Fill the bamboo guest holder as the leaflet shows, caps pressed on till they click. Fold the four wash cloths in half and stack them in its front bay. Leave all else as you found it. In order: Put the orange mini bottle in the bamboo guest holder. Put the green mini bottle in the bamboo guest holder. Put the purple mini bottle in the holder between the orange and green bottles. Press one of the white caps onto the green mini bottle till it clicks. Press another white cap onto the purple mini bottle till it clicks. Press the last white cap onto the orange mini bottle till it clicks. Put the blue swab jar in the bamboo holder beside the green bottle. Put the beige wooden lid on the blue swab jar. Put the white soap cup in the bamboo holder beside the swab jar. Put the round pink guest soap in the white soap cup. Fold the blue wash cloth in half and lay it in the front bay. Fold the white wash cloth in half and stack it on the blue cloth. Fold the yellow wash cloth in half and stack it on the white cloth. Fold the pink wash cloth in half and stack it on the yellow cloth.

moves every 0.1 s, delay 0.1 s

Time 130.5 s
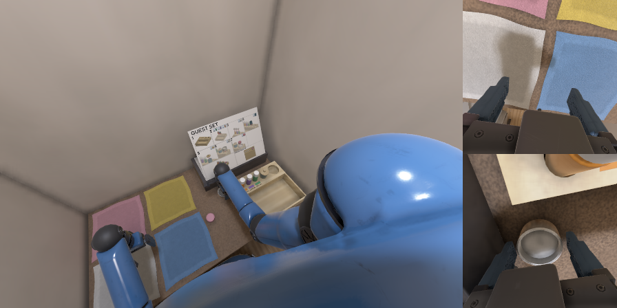C551 R488721357500600500549500413080e528652289 L405694278500600500587500549094e448655213

R500499500500500500494
hold
hold
R500500500500500500494
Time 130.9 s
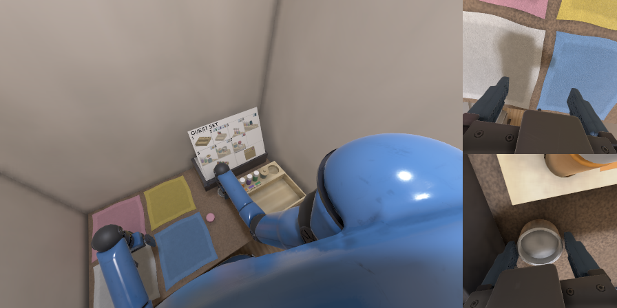C551 R488721357500600500549500413074e528652289 L405694278500600500587500549094e448655213

hold
R500500500500500500494
hold
R500500500500500500494
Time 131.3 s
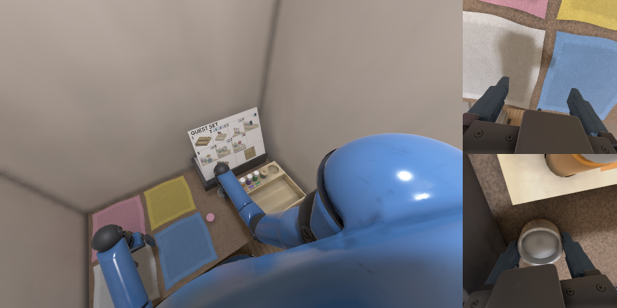C551 R488721357500600500549500413067e528652289 L405694278500600500587500549094e448655213

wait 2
R501491499
R502481497
R506472491500499500500
R511467483
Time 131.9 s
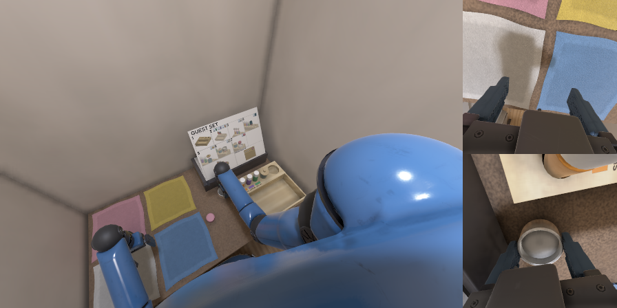C551 R489717357500600500549500413067e529652288 L406694278500600500587500549094e448655213

R516472474
R520480467
R523484464
R524485465
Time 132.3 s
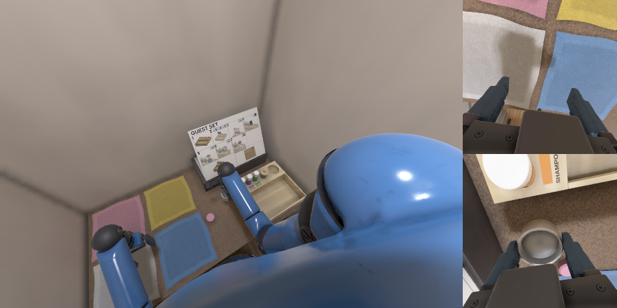C551 R495706346500600501550501413067e536655277 L406694278500600500587500549094e448655213

R528486470
R533487478
R538491492
R540495506
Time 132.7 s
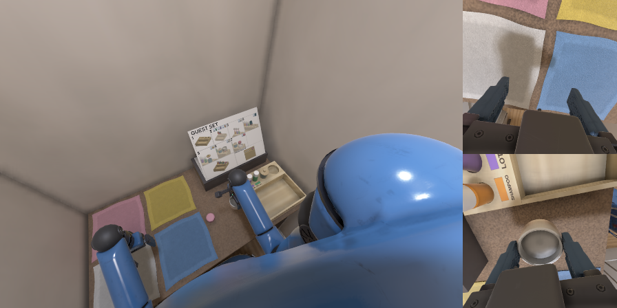C551 R508699333500600500550500413067e543655263 L405694278500600500587500549094e448655213

R541498515
R540499520
R539500522
R540500523
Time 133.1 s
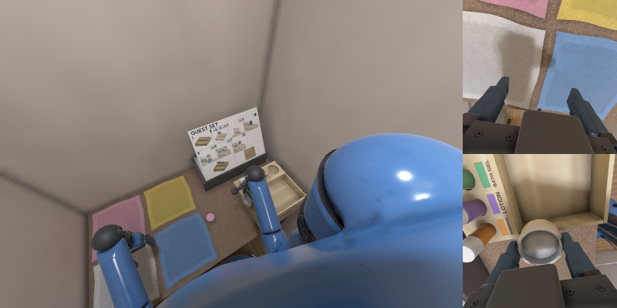C551 R525698338499600500550500413067e542655261 L405694278500600500587500549094e448655213

R540499523
R540500522
R540500522
R540499523
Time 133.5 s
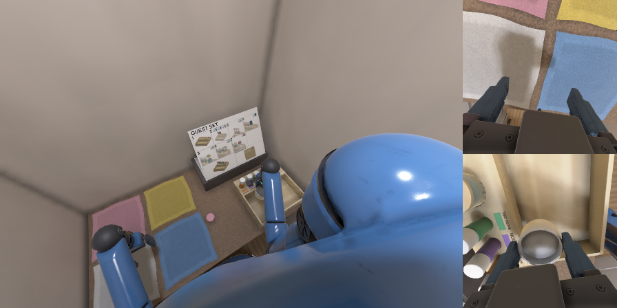C551 R543698348500600500550500413067e541655269 L405694278500600500587500549094e448655213

R540499523
R539500523
R539499524
R537499526
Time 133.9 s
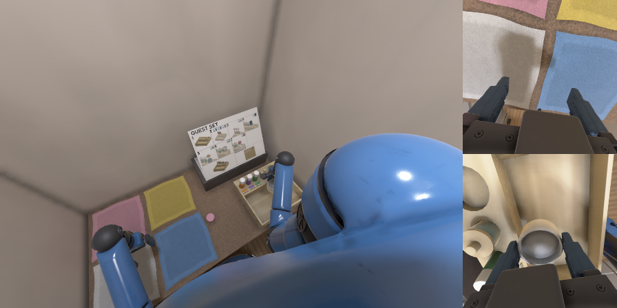C551 R560698357500600500550500413067e543654281 L405694278500600500587500549094e448655213

R528500532
R516502538
R502502541
R490502542
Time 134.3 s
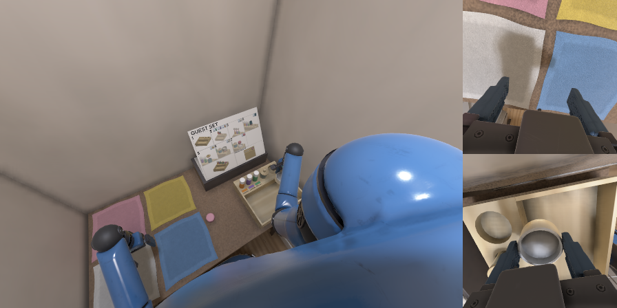C551 R572699373500600500550500413067e549649300 L405694278500600500587500549094e448655213

R485502537
R485503531
R489505521
R495506511
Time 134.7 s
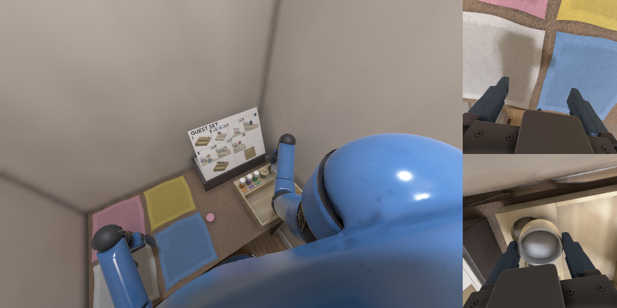C551 R567701389500600500550500413067e550644311 L406694278500600500587500549094e448655213

R498504504
hold
hold
hold
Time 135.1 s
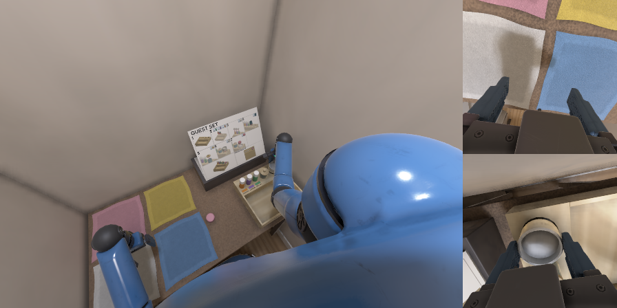C551 R566703391500600500550500413067e550643312 L405694278500600500587500549094e448655213

R500500499
R500502499
R500503500
R500504500
R500504500
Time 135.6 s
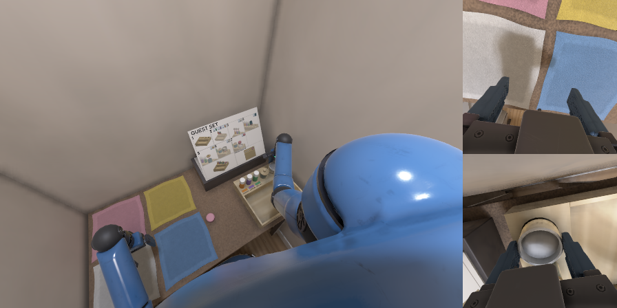C551 R566704390500600500550500413067e550643312 L405694278500600500587500549094e448655213

R500505499
R500505500
R500504500
R500504500
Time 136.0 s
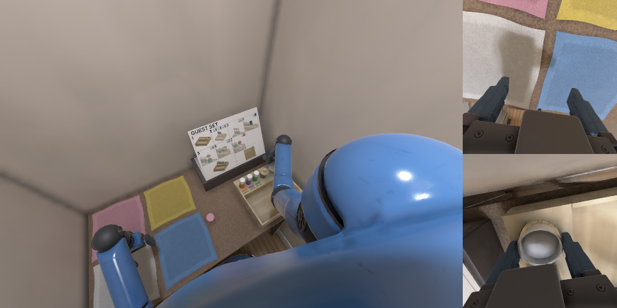C551 R566707390500600500550500413067e550643312 L405694278500600500587500549094e448655213

R500504499
R500504499
R500505500
R500505500
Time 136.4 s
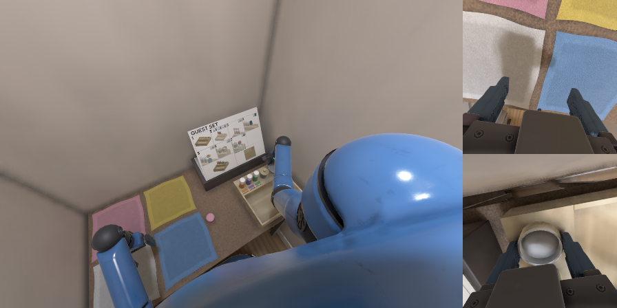C551 R566709390500600500550500413067e550643312 L405694278500600500587500549094e448655213

R500503500
R500499500
hold
R500499500
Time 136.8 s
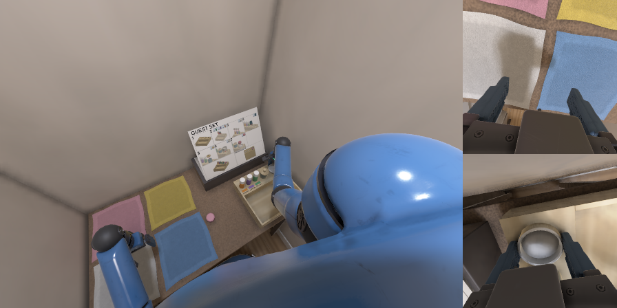C551 R566710391500600500550500413067e550643313 L406694278500600500587500549094e448655214

hold
hold
hold
R500500500500500500514
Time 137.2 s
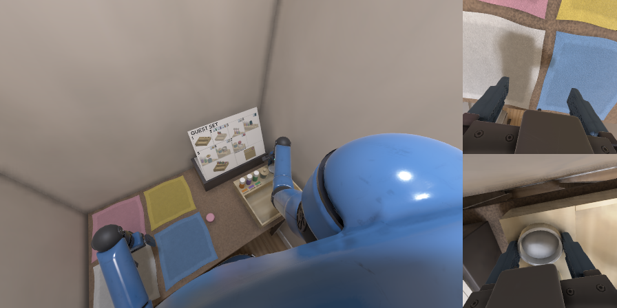C551 R566710390500600500550500413067e550643312 L405694278500600500587500549094e448655213

hold
hold
hold
hold
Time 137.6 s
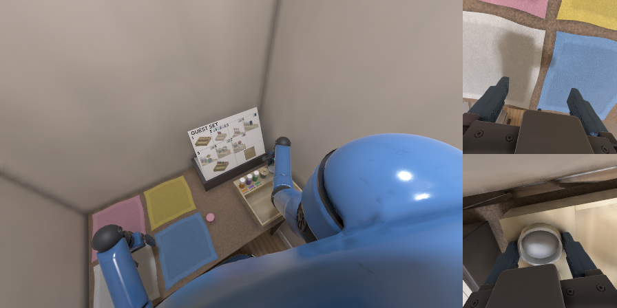C551 R566710391500600500550500413077e550643313 L405694278500600500587500549094e448655213

hold
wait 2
R500490499
R501482497
R506480486
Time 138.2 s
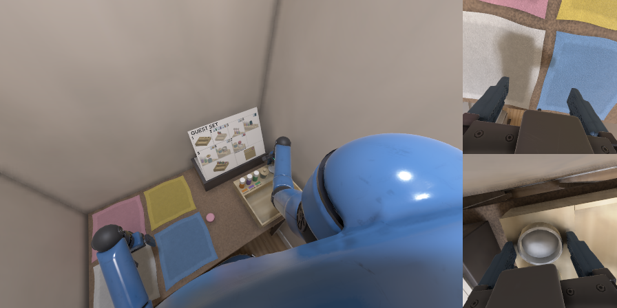C551 R566708390500600500550500413081e550643312 L405694278500600500587500549094e448655213

R512483472500501501495
R515488463
R514494458499500500493
R504498456
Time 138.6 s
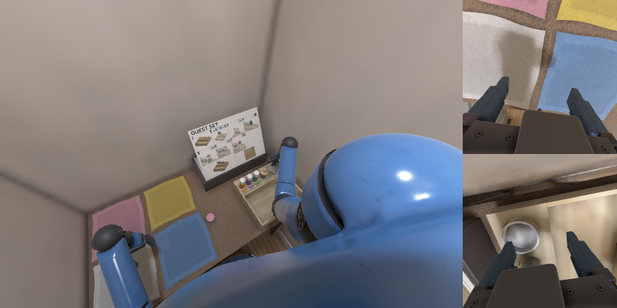C551 R570701380499600501549501413081e550648302 L406694278500600500587500549094e448655213

R491499458
R477499464
R466500471500500500497
R461501474
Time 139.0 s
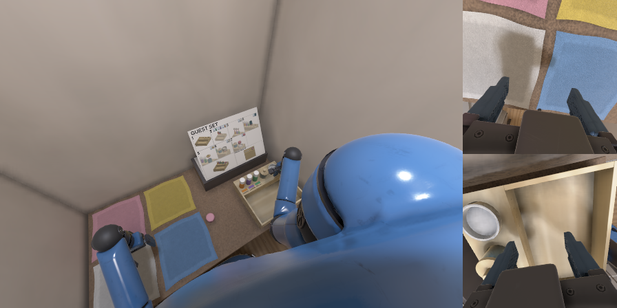C551 R565700361500600500549500413071e544654282 L405694278500600500587500549094e448655213

R461501475
R461501476
R461501477
R461501476
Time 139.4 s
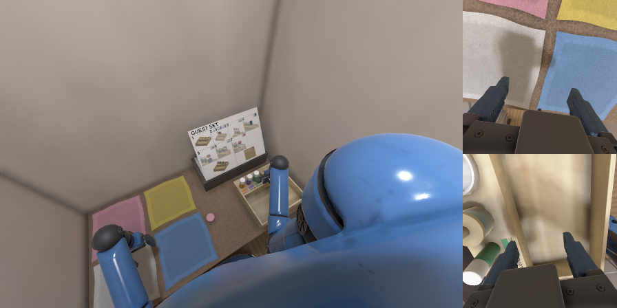C551 R550700351500600500549500413071e541655273 L406694278500600500587500549094e448655213

R461501476499500501497
R460501476
R460501476
R460501477
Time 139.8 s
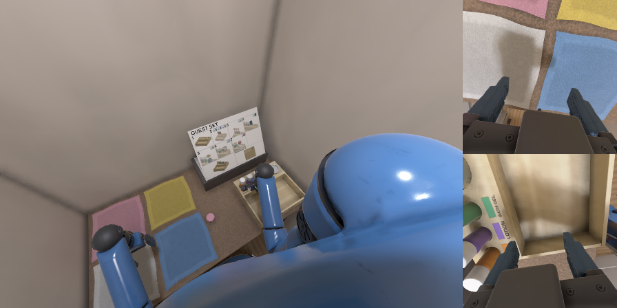C551 R530700339500600500549500413070e542655260 L406694278500600500587500549094e448655213

R460502478500500501497
R459503480
R458505482
R456506485
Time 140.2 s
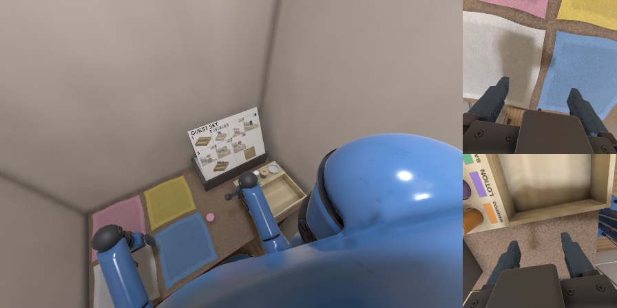C551 R512701329500600500549500413065e546654258 L405694278500600500587500549094e448655213

R455507488
R455509491
R455510492500500501497
R455510493
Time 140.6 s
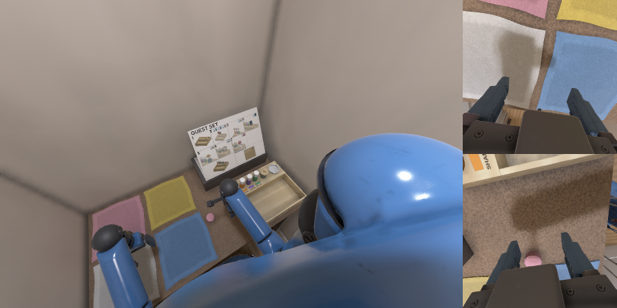C551 R495704325500600500549500413065e545655263 L405694278500600500587500549094e448655213

R456510494
R460511494
R467512495
R481514498
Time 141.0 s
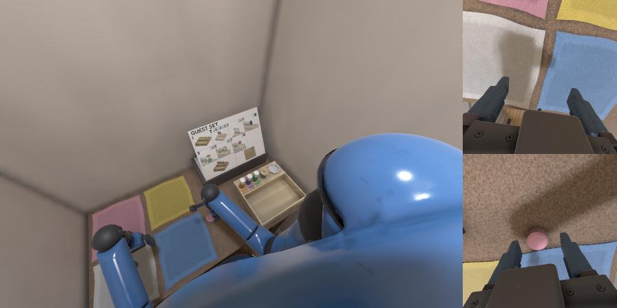C551 R475710321500600500549500413062e536655272 L406694278500600500587500549094e448655213

R493514500
R499509500
hold
R500500500500500500500
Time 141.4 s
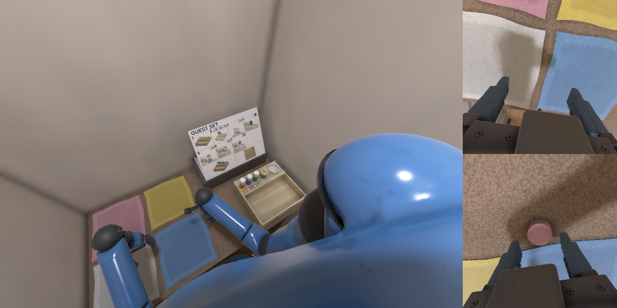C551 R471715321499600500549500413062e535655272 L405694278500600500587500549094e448655213

hold
R500500500500500500497
R500506501500500500497
R500512501
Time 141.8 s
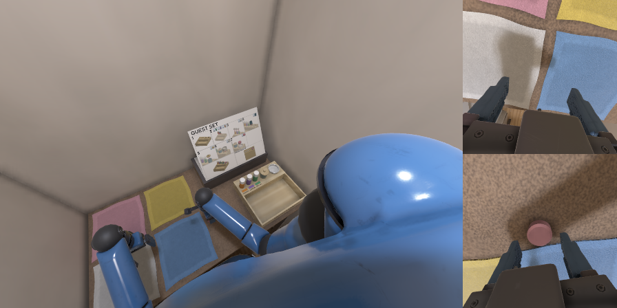C551 R471715321500600500549500413062e535655272 L406694278500600500587500549094e448655213

R501515500
R501515500
R501512500
R500509500500499499500
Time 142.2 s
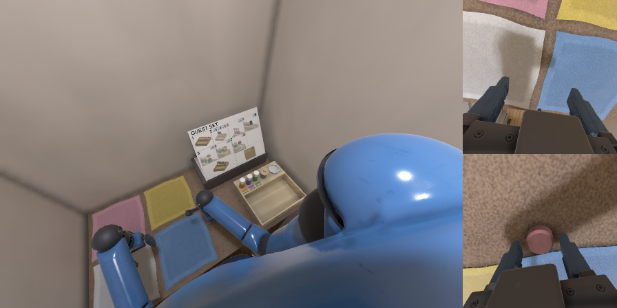C551 R471721321500600500549500413059e535655273 L405694278500600500587500549094e448655213

hold
R500501500500500500500
hold
R500500500
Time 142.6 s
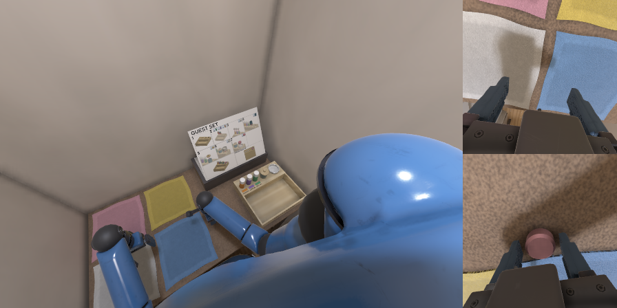C551 R472724321501600500550500413059e535655273 L406694278500600500587500549094e448655213

R500500500500500500496
hold
hold
hold
R500499500500500500496
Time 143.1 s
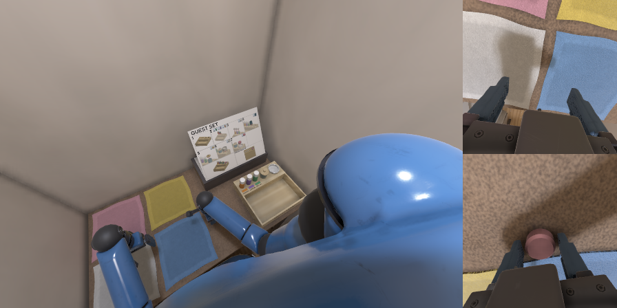C551 R472724321500600500550500413055e534655273 L406694278500600500587500549094e448655213

hold
R500500500500500500496
hold
R500500500500500500496
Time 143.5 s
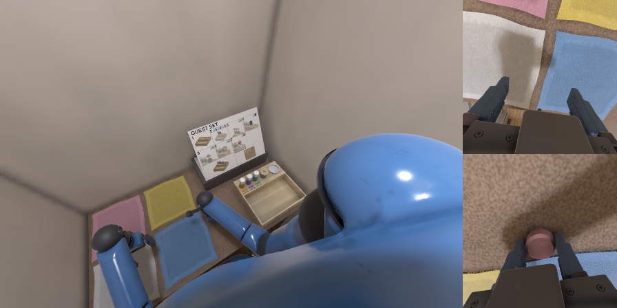C551 R471724321501600500550500413047e534655273 L405694278500600500587500549094e448655213

hold
R500499500500500500496
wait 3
R502491500
R505481500
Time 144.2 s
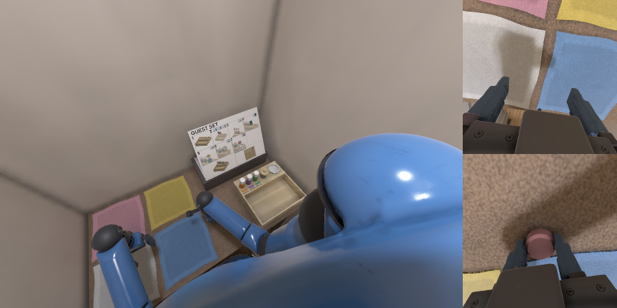C551 R471724321501600500550500413044e534655273 L405694278500600500587500549094e448655213

R512472501500500501500
R521467503
R532472506
R540480508
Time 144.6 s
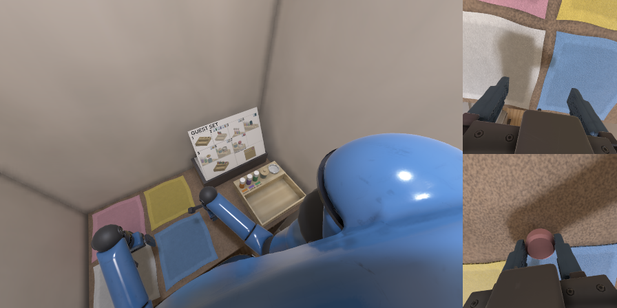C551 R477712322499600500550501413044e539655270 L406694278500600500587500549094e448655213

R543485510
R543487511
R543488511
R543489513
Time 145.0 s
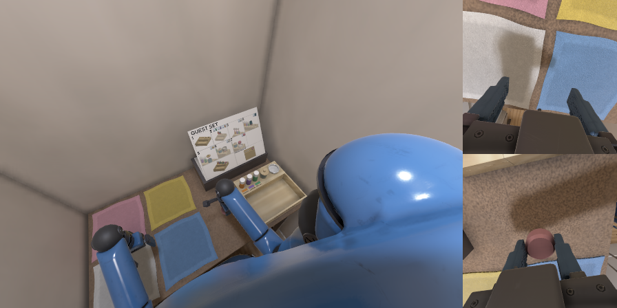C551 R495704326499600500550500413044e544655264 L405694278500600500587500549094e448655213

R543491515
R543493517
R543496520
R542498522
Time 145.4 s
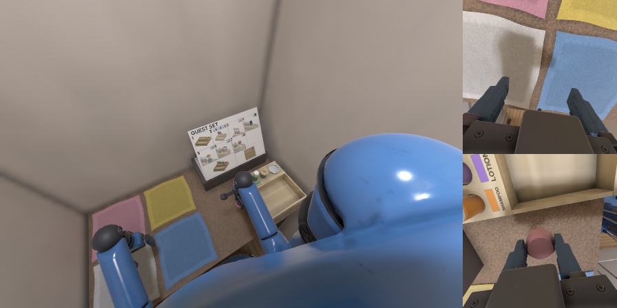C551 R514700332499600500550500413044e544655260 L405694278500600500587500549094e448655213

R541499523
R541500523
R541500523
R541500523
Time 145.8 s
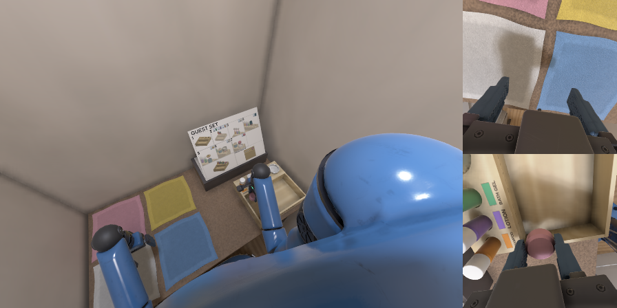C551 R532699342499600500550500413044e541655264 L405694278500600500587500549094e448655213

R541499524
R541499524
R541500523
R542500523
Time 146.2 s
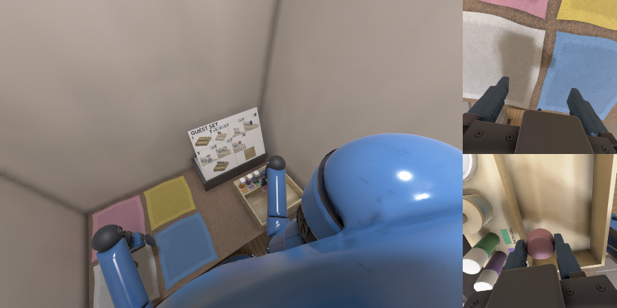C551 R552699354499600500550500413044e542655277 L405694278500600500587500549094e448655213

R541499524
R539499525
R532500530
R522500537
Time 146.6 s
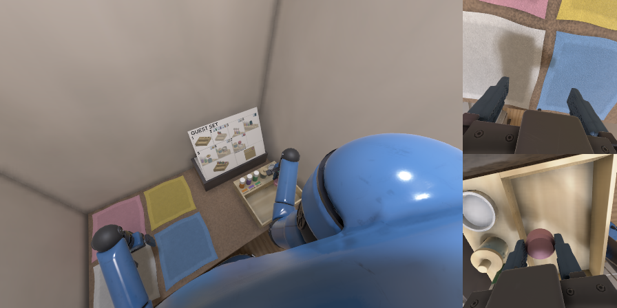C551 R567699363499600500550500413044e546653287 L405694278500600500587500549094e448655213

R506500541
R491500542
R485500538
R485500532501501500500
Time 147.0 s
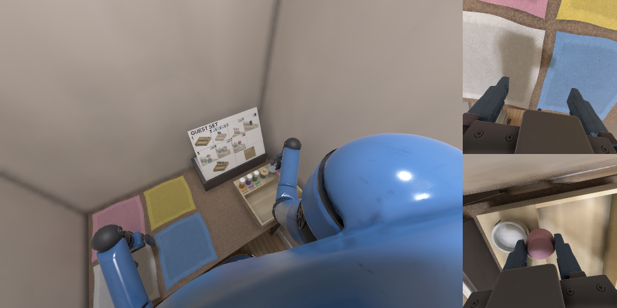C551 R570700382500600499550500413044e550646307 L405694278500600500587500549094e448655213

R489504520
R494507509
R498505503
hold
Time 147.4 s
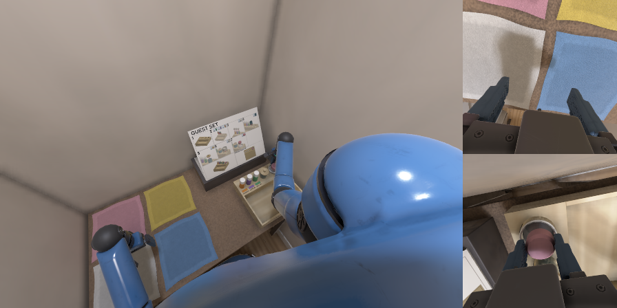C551 R566702390500600500549500413044e550643312 L406694278500600500587500549094e448655213

hold
hold
R500501500
R500503500
